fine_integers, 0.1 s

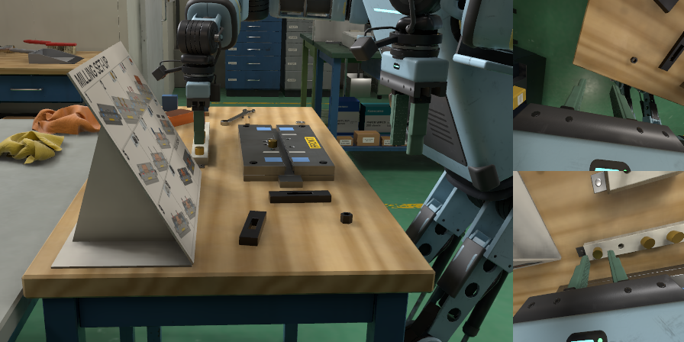R 538 -86 57, 0 0 -100, -15 -99 0, 33. L 301 404 163, 0 0 -100, 0 -100 0, 44. Base. Camera 688 1178 375, -20 -93 -30, -98 21 2
53763,-8584,5750,31321,-2353,-4,3342,30087,40424,16258,-31386,10,12,4434,0,0,0

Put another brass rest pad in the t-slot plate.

53788,-8486,5050,31312,-2353,-9,3342,30101,40404,16275,-31387,7,16,4434,4,1,1
